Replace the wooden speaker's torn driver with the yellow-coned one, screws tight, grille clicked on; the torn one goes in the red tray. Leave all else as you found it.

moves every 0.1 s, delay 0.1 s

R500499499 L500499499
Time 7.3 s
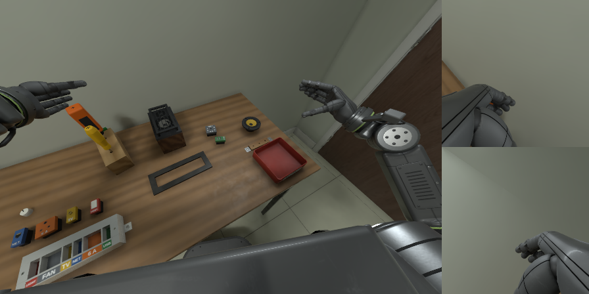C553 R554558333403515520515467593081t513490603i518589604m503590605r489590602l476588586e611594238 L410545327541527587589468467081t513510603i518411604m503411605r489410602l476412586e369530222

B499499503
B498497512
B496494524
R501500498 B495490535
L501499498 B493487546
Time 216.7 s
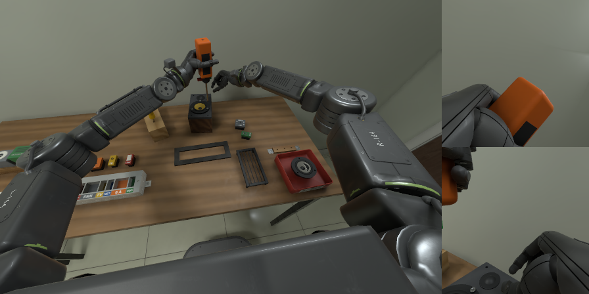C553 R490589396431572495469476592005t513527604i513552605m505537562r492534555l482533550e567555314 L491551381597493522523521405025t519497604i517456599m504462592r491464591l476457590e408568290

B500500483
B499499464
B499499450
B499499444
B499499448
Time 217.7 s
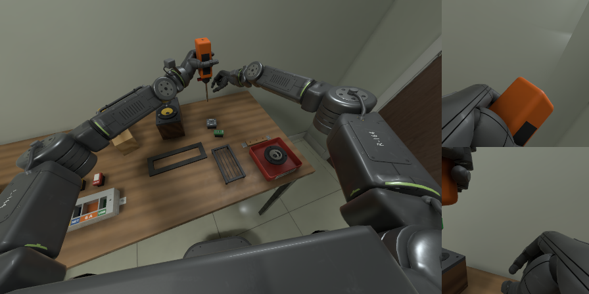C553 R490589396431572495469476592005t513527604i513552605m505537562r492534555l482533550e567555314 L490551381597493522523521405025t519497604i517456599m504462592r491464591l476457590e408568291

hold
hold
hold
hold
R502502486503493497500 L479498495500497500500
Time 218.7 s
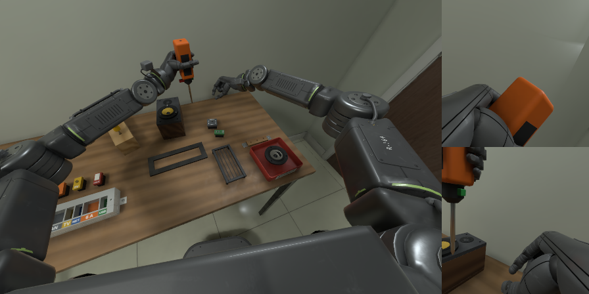C553 R492592384440579488446471579005t513527604i513551605m505537562r492534555l482533550e576558312 L469551379595493530531521407025t519497604i517456599m504462592r491464591l476457590e396570282

R507509461508479492500e515504493 L434500494500495501500
R507509461508479492500e513501495 L434499493500495501500
R507509461508479492500 L435499493500496500500
R507509461509479492500 L435499493501496500500
R506508461509479492500 L435499494501496500500
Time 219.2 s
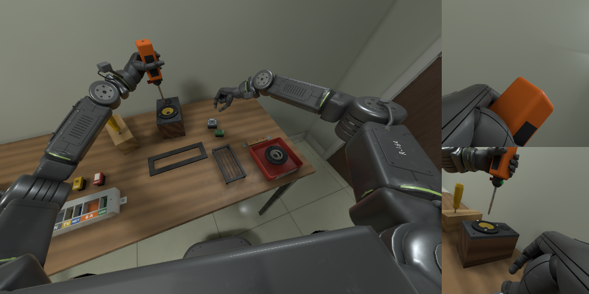C553 R495596368454587483423471556005t513527604i513551605m505537562r492534555l482533550e583558308 L441551377593494536537521409025t519497604i517456599m504462592r491464591l476457590e393583272

R507509461509479492500 L436499494501496500500
R506509461508479492500 L437500494500495500500
R507510461508479492500e508497496 L437501494500495499500
R506509461508479492500e507497496 L437503494500495500500
R507509461508479492500e507496496 L438506494500495500500
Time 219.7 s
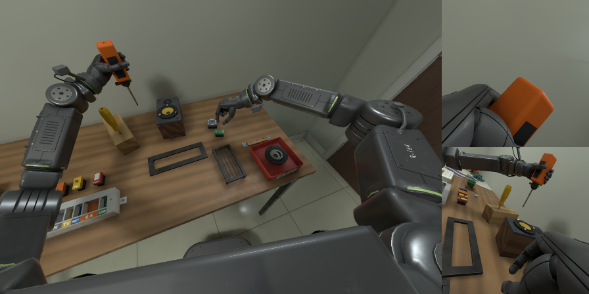C553 R498601352470594484407475527005t513527604i513551605m505537562r492534555l482533550e588558306 L414551376590493542543522412025t519497604i517456599m504462592r491464591l476457590e390586267

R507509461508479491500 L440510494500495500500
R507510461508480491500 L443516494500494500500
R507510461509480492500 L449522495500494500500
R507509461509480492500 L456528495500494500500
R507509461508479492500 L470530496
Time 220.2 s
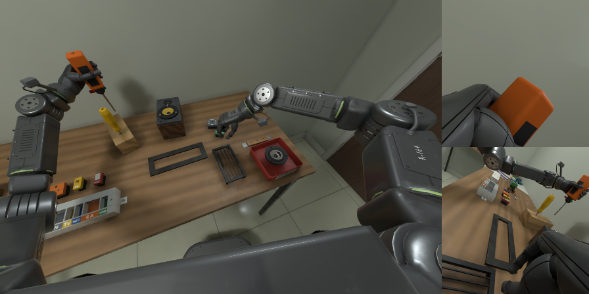C553 R501606337486599490401486496005t513527604i513551605m505537562r492534555l482533550e591557304 L390559374587493549550522416025t519497604i517456599m504462592r491464591l476457590e390586266

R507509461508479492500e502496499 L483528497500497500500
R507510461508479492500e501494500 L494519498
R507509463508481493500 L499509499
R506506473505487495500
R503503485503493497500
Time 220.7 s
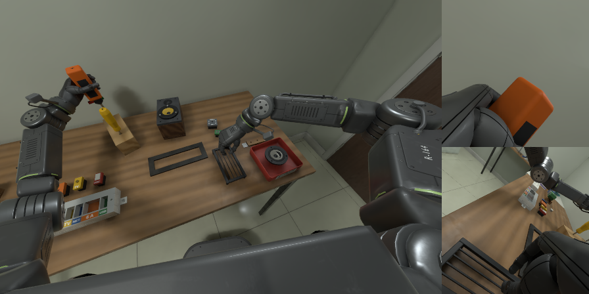C553 R504609323498600499405498469005t513527604i513551605m505537562r492534555l482533550e593555303 L385567374585492552552522417025t519497604i517456599m504462592r491464591l476457590e392588266

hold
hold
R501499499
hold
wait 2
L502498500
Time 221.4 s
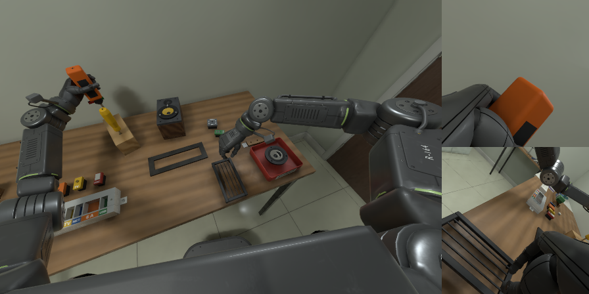C553 R504610321500600500406500465005t513527604i513551605m505537562r492534555l482533550e593555303 L385567374585492552552522417025t519497604i517456599m504462592r491464591l476457590e392588266

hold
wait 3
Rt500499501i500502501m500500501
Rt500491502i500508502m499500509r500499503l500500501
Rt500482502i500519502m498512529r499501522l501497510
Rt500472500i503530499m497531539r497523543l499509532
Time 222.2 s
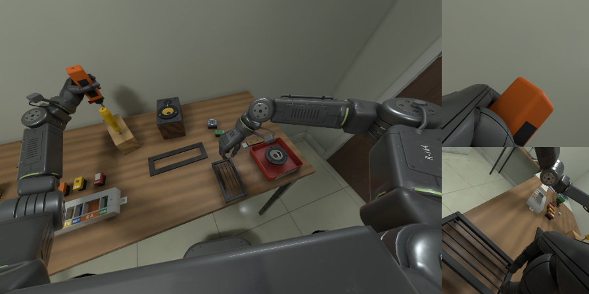C553 R504610321500600500406500465011t512523606i513556607m505536568r492533557l482532551e593555303 L385567374585492552552522417025t519497604i517456599m504462592r491464591l476457590e392588266

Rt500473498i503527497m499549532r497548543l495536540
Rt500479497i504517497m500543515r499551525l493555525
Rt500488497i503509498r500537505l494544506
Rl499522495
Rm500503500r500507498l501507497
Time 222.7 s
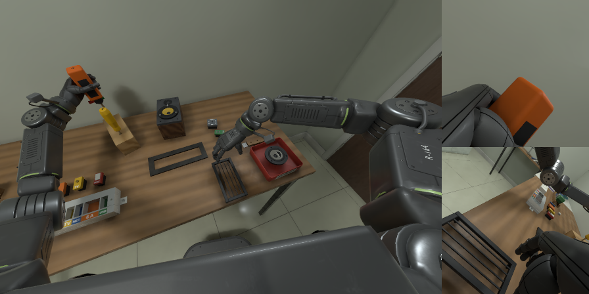C553 R504610321500600500406500465081t512492604i517587605m504587605r490583604l476578590e593555303 L385567374585492552552522417025t519497604i517456599m504462592r491464591l476457590e392588266

R501499497r500503499
R501499483
R502500465l499503499
R502500451
R502499446
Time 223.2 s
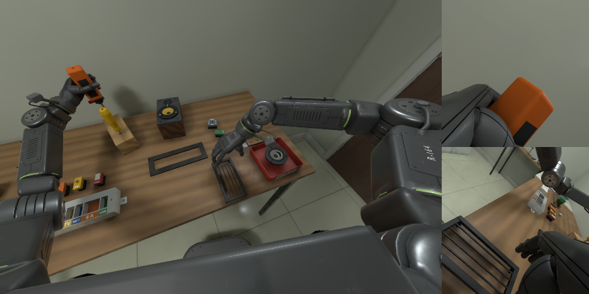C553 R504610314500600500406500465081t512490603i518589604m504590605r489590602l477587586e596555301 L385567374585492552552522417025t519497604i517456599m504462592r491464591l476457590e392588266

R502499460l500501499e508498494
R501499477e503496498
R501500492499500500500
hold
hold
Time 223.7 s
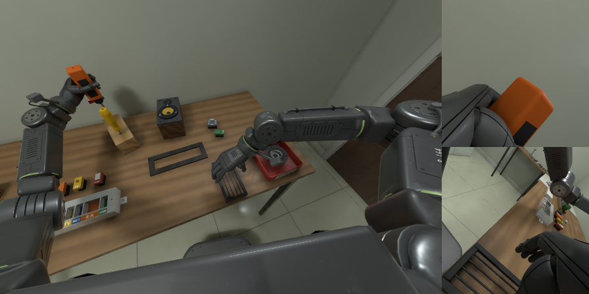C553 R505610302500600500406500466081t512490603i518589604m504590605r489590602l477585587e598553299 L385567375585492552552522417025t519497604i517456599m504462592r491464591l476457590e392588267

hold
R501512499 L502499496
R502524500 L503500493499500500500
R502531500 L504500491e494502490
R502529500 L504501491498500500500
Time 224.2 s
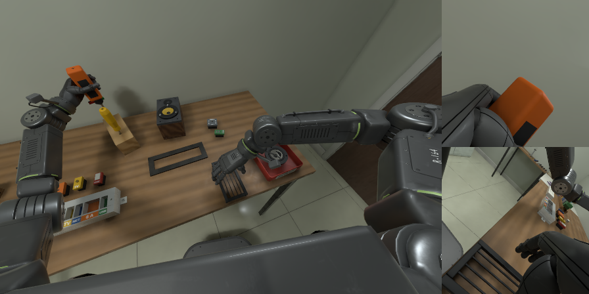C553 R505616302500600499406500465081t512490603i518589604m504590605r489590602l477585587e597556299 L386568373585493552552521417025t519497604i517456599m504462592r491464591l476457590e391589264

R501519499 L503503493
L502507496
L502509498
L502512499
L501520499
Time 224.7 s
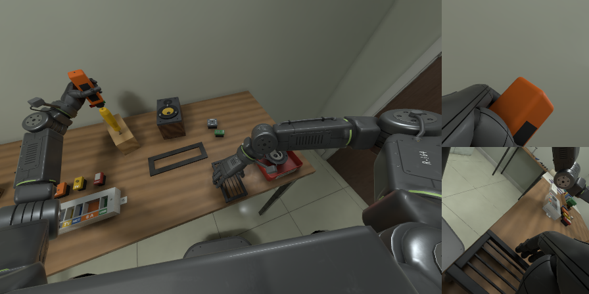C553 R505621302500600500406500465081t512490603i518589604m504590605r489590602l477586587e596559300 L386570372585493552552520417025t520497604i517456599m504462592r491464591l476457590e390590263

L500533499
L499546501
L498556503
L494505504500500499500
hold
